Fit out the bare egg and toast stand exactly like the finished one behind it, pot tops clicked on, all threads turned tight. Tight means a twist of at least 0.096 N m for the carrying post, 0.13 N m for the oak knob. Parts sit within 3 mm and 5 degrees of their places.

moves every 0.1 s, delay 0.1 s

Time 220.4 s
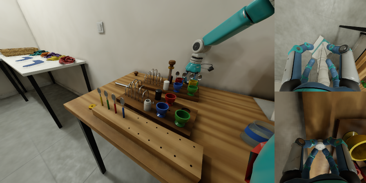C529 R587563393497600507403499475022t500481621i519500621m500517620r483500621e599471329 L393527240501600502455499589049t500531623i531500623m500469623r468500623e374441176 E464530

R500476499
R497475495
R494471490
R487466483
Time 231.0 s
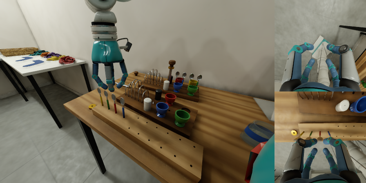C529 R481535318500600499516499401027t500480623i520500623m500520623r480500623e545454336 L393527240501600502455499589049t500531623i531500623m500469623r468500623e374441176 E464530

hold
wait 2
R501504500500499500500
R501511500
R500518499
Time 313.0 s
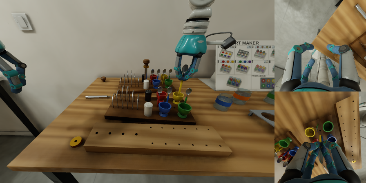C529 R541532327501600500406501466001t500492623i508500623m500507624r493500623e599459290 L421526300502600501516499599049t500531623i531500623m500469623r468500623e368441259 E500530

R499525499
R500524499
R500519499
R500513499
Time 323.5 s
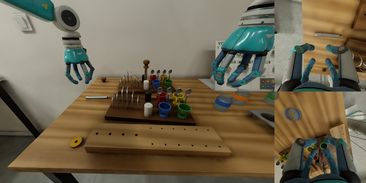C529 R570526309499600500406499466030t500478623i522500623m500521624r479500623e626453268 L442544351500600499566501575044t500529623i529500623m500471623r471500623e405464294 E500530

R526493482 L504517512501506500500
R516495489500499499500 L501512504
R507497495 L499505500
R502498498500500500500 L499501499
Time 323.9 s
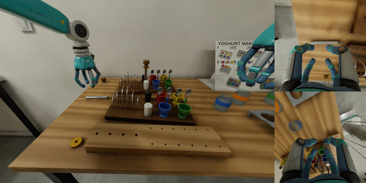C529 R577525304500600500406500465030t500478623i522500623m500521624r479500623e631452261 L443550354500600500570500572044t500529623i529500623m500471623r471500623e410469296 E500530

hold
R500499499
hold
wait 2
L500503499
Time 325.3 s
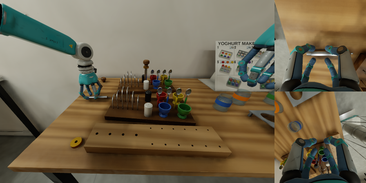C529 R578525304500600500406500465030t500478623i522500623m500521624r479500623e632452260 L442569355500600500569500572034t500524622i523500622m500477622r476500622e415482296 E500530

Lt500492497i489500496m500511496r511500496
Lt500505502i506500503m500493503r494500503
Lt500501502i502500503m500498503r498500503
Lt500504502i505500502m500495502r495500502
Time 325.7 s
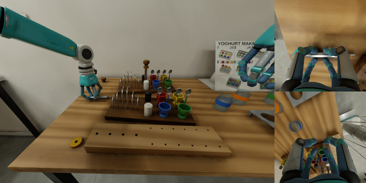C529 R578525304500600500406500465030t500478623i522500623m500521624r479500623e632452260 L442569355500600500569500572027t500521621i520500621m500480621r480500621e415483296 E500530

Lt500492498i489500496m500511496r511500496
L500499499t500482491i475500486m500526486r525500486
Lt500495501i495500501m500505501r505500501
Lt500501501i499500501m500500501r500500501
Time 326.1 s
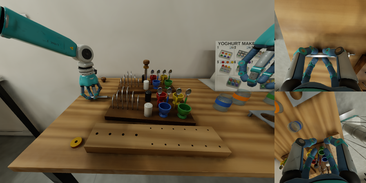C529 R578525304500600500406500465030t500478623i522500623m500521624r479500623e632452260 L442569355500600500569500572020t500517621i517500621m500484621r484500620e415483296 E500530

Lt500492496i486500493m500513493r513500494
Lt500482488i474500482m500526482r526500482
Lt500480487i472500480m500528480r528500480
Lt500482489m500527481r527500481
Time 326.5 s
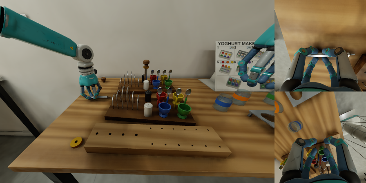C529 R578525304500600500406500465030t500478623i522500623m500521624r479500623e632452260 L442569355500600500569500572018t500516621i516500621m500484621r484500621e415482296 E500530

Lt500484490
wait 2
L500499499
L500498500
hold
Lt500485492
Lt500485491i473500481
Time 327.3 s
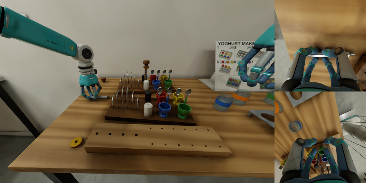C529 R578525304500600500406500465030t500478623i522500623m500521624r479500623e632452260 L442569355500600500569500572017t500514620i516500621m500484621r484500621e415483296 E500530

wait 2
R498497501500504500500t500496500i504500500m500504500r496500500 L500493499
R495494503500509500500 L500487498500500499500
R489490505500517500500r496500500 L503480493500500494500
R485487508500525500500e489493512 L507476485500500487500
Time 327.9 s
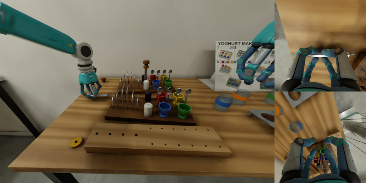C529 R576523305500600500403499475036t500475623i525500623m500524623r476500623e631452261 L443566354502600500569499572017t500514620i516500621m500484621r484500621e414481296 E500530

R481485510500531500500e485491515 L513473475500500481500e459479488
R479483511500534500500 L518473466500501478500
R478482511500536500500 L522474461500501476500
R478482511500536500500 L523476459500501475500
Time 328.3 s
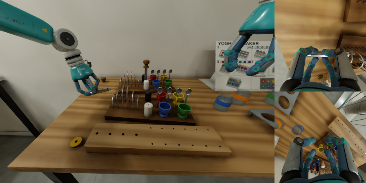C529 R568517310500600500402500521037t500474623i526500623m500525624r474500623e625448267 L450555343529596500567480572017t500514620i516500621m500484621r484500621e397472291 E500530

R477482511500536500500 L525477461500500475500
R477483511500536500500e480489514 L529477465500500475500
R477483509500536500500 L534476470500501475500
R477483508501537500500 L537475476500501475500
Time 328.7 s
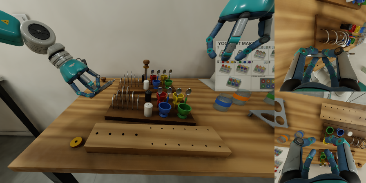C529 R558510316500600499427501569037t500474623i526500623m500525624r474500623e617445274 L462544327562579500555457572017t500514620i516500621m500484621r484500621e382473282 E500530

R476483508501537500500 L540475483500501475500
R476483508500536501500 L543476489500501475500
R476483507500536501500e478487508 L545477494500501475500
R475483505500536500500e476485507 L545477498500500476500
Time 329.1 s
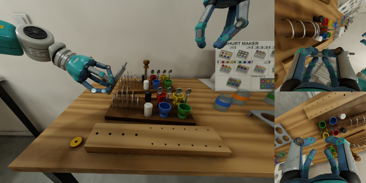C529 R548503320500600499474501596037t500474623i526500623m500525624r474500623e608441279 L480534321586551499537440571017t500514620i516500621m500484621r484500621e379484278 E500530

R475483504500536500500e475487507 L545477502500500476500
R475484504500536500500e476488506 L545478505500500475500
R475484504501536500500 L541481506501500477500
R474484503501536500500 L535483505501500481500
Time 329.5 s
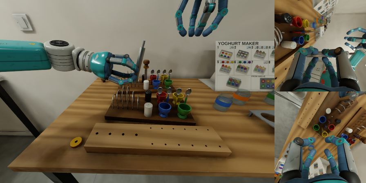C529 R537496322500600499527501596037t500474623i526500623m500525624r474500623e597435282 L500524322598518499513431571017t500514620i516500621m500484621r484500621e389503279 E500530

R474484502500536500500 L525488503500500487500
R474484501500537500500 L515492502500500492500
R474484500500537500500e473487499 L507495500500500496500
R473484500501536500500e472486498
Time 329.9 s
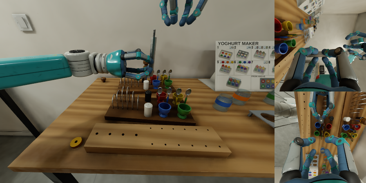C529 R525490324500600499573500568037t500474623i526500623m500525624r474500623e586430284 L509519324600500499501430571017t500514620i516500621m500484621r484500621e400514279 E500530

R473486499501536500500e472489498
R474489499500535500500e473491498
R478498499500531500500
R483505499501526500500
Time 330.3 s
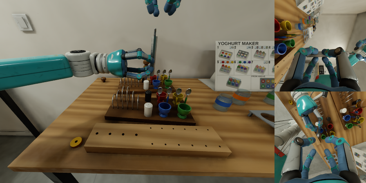C529 R514485324500600499598500522037t500474623i526500623m500525624r474500623e574425283 L510519324600500499501430571017t500514620i516500621m500484621r484500621e400515279 E500530

R491509499501517500500
R498508499500509500500
R500505499
R500501499
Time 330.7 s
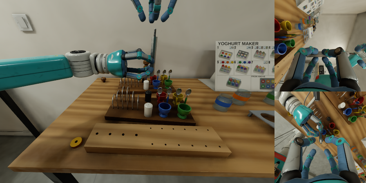C529 R511489324501600499600499499037t500474623i526500623m500525624r474500623e569425284 L510519324600500499501430571017t500514620i516500621m500484621r484500621e400515279 E500530

hold
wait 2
R503504499499500500500
R505510498
R504517498499500500500
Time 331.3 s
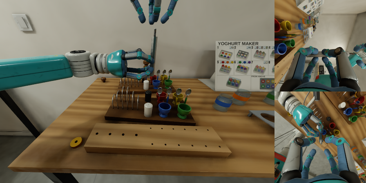C529 R511490324501600499600499500037t500474623i526500623m500525624r474500623e570426284 L510519324600500499501430571017t500514620i516500621m500484621r484500621e401515279 E500530

R502520499499500500500t500504500i496500500m500496500r504500500
R501519499499500500500t500505500r505500500
R500514499i495500500
R500507499t500504499i494500498m500492497r507500498
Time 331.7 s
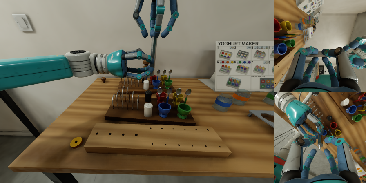C529 R512499324501600497600499499032t500477623i524500623m500523624r477500623e571430286 L510519324600500499501430571017t500514620i516500621m500484621r484500621e401515279 E500530

Rt500501500i498500500m500499500r501500500
hold
Rt500503501i498500501m500498501r503500501
Rt500510500i490500500m500496500r510500500
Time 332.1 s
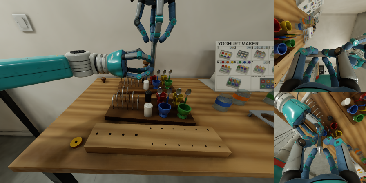C529 R512501324501600497600499499027t500480623i520500623m500520623r480500623e571431287 L510519324600500499501430571017t500514620i516500621m500484621r484500621e400515279 E500530

Rt500506500i490500500m500495500r505500500
Rt500506500i495500500m500494500r506500500
Rt500503500i496500500m500495500r504500500
Rt500502500i499500500r502500500
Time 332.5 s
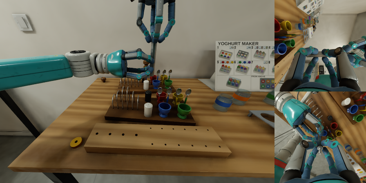C529 R512501324501600497600499499014t500487623i513500623m500515624r486500624e571431287 L510519324600500499501430571017t500514620i516500621m500484621r484500621e400515279 E500530

Rt500506497i490500495m500492496r510500495
Rt500511493i483500489m500485490r517500489
Rt500511493i482500489m500484490r518500489
Rt500508495i487500492m500489493r513500492
Ri487500493m500489494
Rt500509495i485500492m500487493r515500491
hold
Li474500482m500526482r526500482
Lt500491495i481500488m500519488r518500488
Ri485500491 Lt500503501i498500498m500502498r502500498
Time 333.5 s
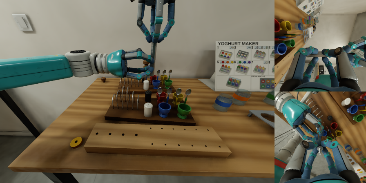C529 R512501324501600497600499499010t500489622i511500623m500512622r488500623e571431287 L510519324600500499501430571017t500514620i516500621m500484621r484500621e400515279 E500530

Lt500513504i510500502m500489502r489500502
Lt500514503i513500502m500487502r487500502
Lt500513503i514500503m500486503r486500503
Lt500505500i507500501m500493501r493500501
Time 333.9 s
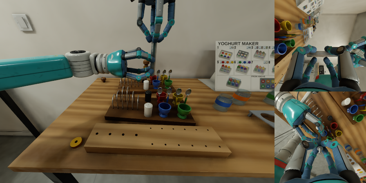C529 R512501324501600497600499499010t500489622i511500622m500512622r488500623e571431287 L510519324600500499501430571037t500526623i524500623m500475622r476500622e400515279 E500530

Lt500501500m500498500
Lt500499500
Lt500499500i499500500
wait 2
R500500499500494500500e499499499 L495499499
R500501499500487500500 L490499499
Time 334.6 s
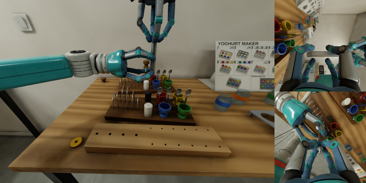C529 R512501324501600497600499499010t500489622i511500622m500512622r488500623e571431287 L510519324600500499501430571043t500529623i528500623m500472623r471500623e400515279 E500530

R500502500500482501500 L482498499
R500503500500478501500 L478498499
R500505500500472501500 L480499498501500503500
R500505500500466501500 L483499496502500507500
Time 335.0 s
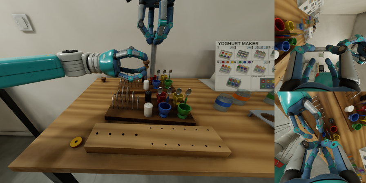C529 R512502324500600497597500525010t500489622i511500622m500512622r488500623e571432288 L503519324600500499501430571043t500528623i528500623m500472623r471500623e396514276 E500530

R501506501500464501500e502510505 L475499493503500514500
R500506501500464501500e501509504 L465500490503500520500
R499506501500464501500e502510504 L456500488504501525500
R500506501500463501500 L451500487505502529500
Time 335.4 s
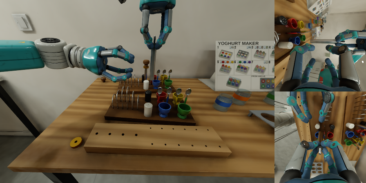C529 R512506325500600497572502570010t500489622i511500622m500512622r488500623e572437290 L491520322598519500514429568043t500528623i528500623m500472623r471500623e384502276 E500530

R501506501501463501500 L449500487504502530500
R500506501501463501500t500510494i484499490r517499490 L450500486504502530500
R500506500500463500500i485499491r516499491 L450500486504503530500
R500506500500464500500i484499490e501509503 L450500487504504530500
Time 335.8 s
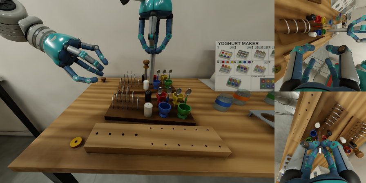C529 R512509326500600498524502597010t500489622i511500622m500512622r488500623e574442292 L470521316581559500546437563043t500528623i528500623m500472623r471500623e371475272 E500530

R500506501500464501500t500509495i485499491e501507502 L450501487503504530500
R500507501500463501500i485499491r516499491 L450500487502504530500
R500506501500463501500i485499491r516499491 L451500487502504530500e497473489
R500506501500464500500t500510494i484499490r517499490 L452501487502505529500
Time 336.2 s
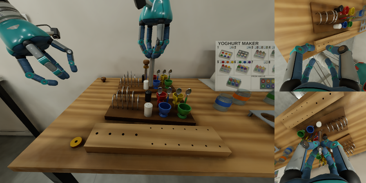C529 R513512327500600498470502595010t500489622i511500622m500512622r488500623e574446293 L447523311548588500572461557043t500528623i528500623m500472623r471500623e367459266 E500530

R501506501500464500500i485499491m500488493r516499491 L456501487501505527500
R500506501500463501500t500509495i485499491r516499491 L462500489500504523500
R500506501500463501500t500510494i484499490m500486492r517499490e501508502 L473500492500503517500
R501507501500463500500t500512493i482499489m500484491r519499489e500505501 L484500495500502511500
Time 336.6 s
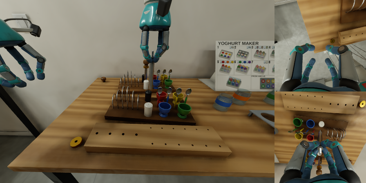C529 R513515327500600498424501566010t500489622i511500622m500512622r488500623e575451295 L427524306510599500586491551043t500528623i528500623m500472623r471500623e366452262 E500530

R500506501501463500500t500509495i485499491m500488494r516499491 L493499497
R500506500501463501500t500510494i484499490m500487493r517499490
R500506500500464501500t500509495i485499491m500488494r516499491
R500506501500464500500i485499491r516499491
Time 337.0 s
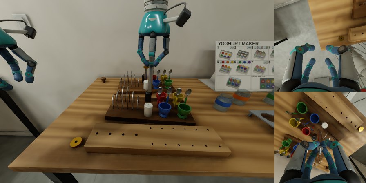C529 R513519328500600499401500516010t500489622i511500622m500512622r488500623e575454295 L422524305501600500587499550043t500528623i528500623m500472623r471500623e367451262 E500530

R500506501500463500500i485499491r516499491 L500499499
R500506500500463501500t500510494i484499490m500487492r517499490e500505501
R500506501500463501500i484499490r517499490
R500506501501463500500t500509495i485499491m500488494r516499491
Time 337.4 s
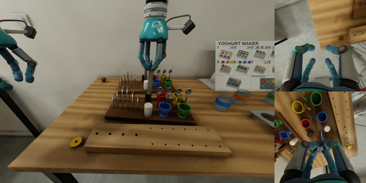C529 R513523329500600498407499462010t500489622i511500622m500512622r488500623e576458296 L422524305501600500587499549043t500528623i528500623m500472623r471500623e366451262 E500530

R500507501501463500500t500510494i484499490m500487493r517499490
R501506501500464500500t500512493i482499489m500485492r519499489
R501506501500464500500t500510494i484499490m500487493r517499490
R500506500500463501500t500509495i485499491m500488494r516499491e501504500
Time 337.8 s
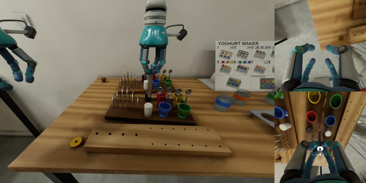C529 R513526330500600499441499419010t500489622i511500622m500512622r488500623e575462296 L422524305501600500587499550043t500528623i528500623m500472623r471500623e366451262 E500530

R500506500501463501500t500510494i484499490m500487493r517499490
R500506501501463500500r517499490
R500507501500463500500t500512494i481499489m500485492r519499489
R500506500500464500500t500509495i485499491m500488494r516499491
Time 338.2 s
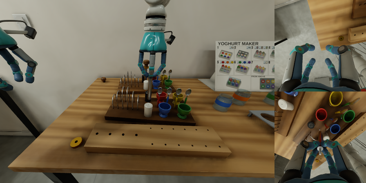C529 R513530330500600499492499400010t500489622i511500622m500512622r488500623e575464297 L422525305501600500587499550043t500528623i528500623m500472623r471500623e366452262 E500530

R500506500501463500500t500510494i484499490m500487493r517499490
R500506500501464500500t500509495i485499491m500488494r516499491
R500505501500467500500t500510494i483499490m500487493r517499490e499503500
R500505501500471500500t500509495i485499491m500488494r516499491e499502500
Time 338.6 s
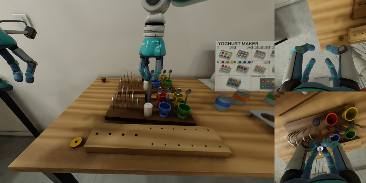C529 R513533331500600500545500411010t500489622i511500622m500512622r488500623e575468297 L422525305501600500587499550043t500528623i528500623m500472623r471500623e366452262 E500530

R500505500500480500500i485499491r516499491
R500504499500490500500i485499491r516499491
R501502499
hold
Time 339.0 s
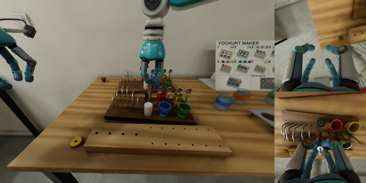C529 R513535331500600499570499429010t500489622i511500622m500512622r488500623e575469297 L422524305501600500587499550043t500528623i528500623m500472623r471500623e366451262 E500530

hold
hold
hold
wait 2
L500500499
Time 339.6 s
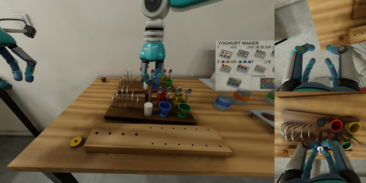C529 R513536331500600499570499429010t500489622i511500622m500512622r488500623e575469297 L422524305501600500587499550043t500528623i528500623m500472623r471500623e366451262 E500530

hold
hold
hold
R499499499
R499500500
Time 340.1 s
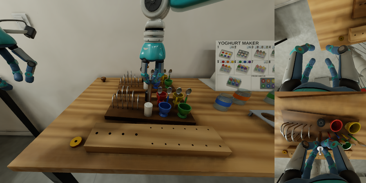C529 R513536331500600499570499429010t500489622i511500622m500512622r488500623e575469297 L422524305501600500587499550043t500528623i528500623m500472623r471500623e366451262 E500530

R499501500
R499502500
R500502499
R500502499
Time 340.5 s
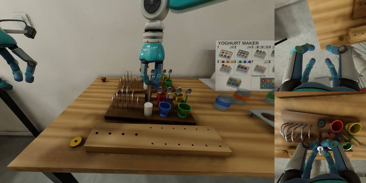C529 R513537332500600499570499429010t500489622i511500622m500512622r488500623e574470297 L422524305501600500587499550043t500528623i528500623m500472623r471500623e366451262 E500530

R500501499
R500501499
R500502499
R500502499
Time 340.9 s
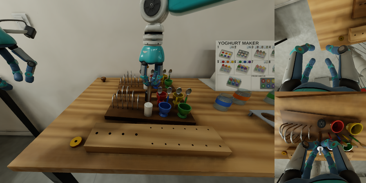C529 R513538332500600499570499429010t500489622i511500622m500512622r488500623e574470297 L422524305501600500587499550043t500528623i528500623m500472623r471500623e366451262 E500530

R500502499
R500502499
Rt500511494i482499490m500486493r518499489
R500498499t500513492i479499487m500483490r521499486
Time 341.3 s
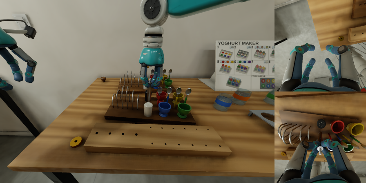C529 R513539332500600500570500429010t500489622i511500622m500512622r488500622e574471297 L422524305501600500587499550043t500528623i528500623m500472623r471500623e366451262 E500530

Ri479499487r521499487
Rr521499487
hold
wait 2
R499499499500512500500t500509495i484499491m500489494r516499491
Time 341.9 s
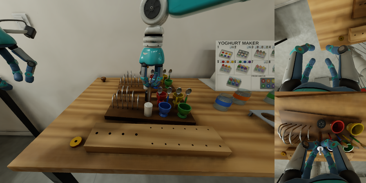C529 R513539331500600499570499429009t500489622i511500622m500512622r488500622e574471297 L422524305501600500587499550043t500528623i528500623m500472623r471500623e366451262 E500530

R500499499500526500500r516499491
R500499499500541501500t500510494i483499490m501488493r517499490
R500499499500552501500t500511493i481499488m501485492r519499488e502499500
R500499499500557500500t500510494i483499490m501487494r517499490
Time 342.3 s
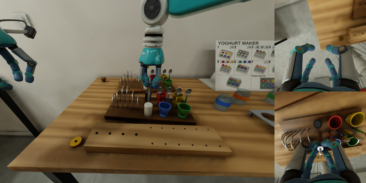C529 R513539332500600499541499409010t500489622i511500622m500512622r488500622e575471297 L422524305501600500587499550043t500528623i528500623m500472623r471500623e366451262 E500530

R500499499500558500500t500511493i481499488m501485492r519499488
R500499499500558500500t500513493i479499487m501483491r521499487e499495500
R500499499500558500500t500514492i478499486m501482490r522499486
R500499499500558500500m501482490
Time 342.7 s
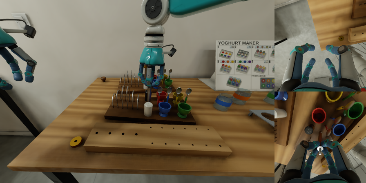C529 R513539331499600500458499409010t500489622i511500622m500512622r488500622e575470297 L422524305501600500587499549043t500528623i528500623m500472623r471500623e366451262 E500530

R500499498500558500500
R500499499500558500500e499496500
R500499499500558500500
R500499499500558500500
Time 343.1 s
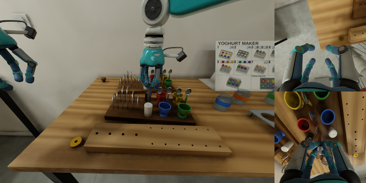C529 R513539331500600500404500473009t500489622i511500622m500512622r488500622e575469297 L422525305501600500587499550043t500528623i528500623m500472623r471500623e366452262 E500530

R499499499500558500500
R499499499500558500500e497495500
R499499499500558500500
R499499499500558500500
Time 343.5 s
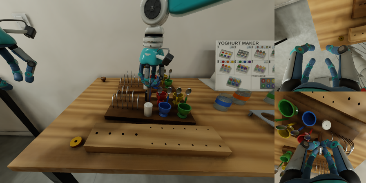C529 R513539331500600500417500556009t500489622i510500622m500512622r488500622e574468297 L422524305501600500587499550043t500528623i528500623m500472623r471500623e366451262 E500530

R500499499500558500500
R499499499500558500500e500497499
R499499499500558500500
R499499499501558500500
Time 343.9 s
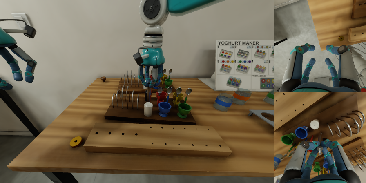C529 R513539331501600500489500599009t500489622i510500622m500512622r488500622e573467297 L422524305501600500587499550043t500528623i528500623m500472623r471500623e366451262 E500530

R500499499501558500500e498494500
R500499499500558500500
R499499499500558501500
R500499499500558501500
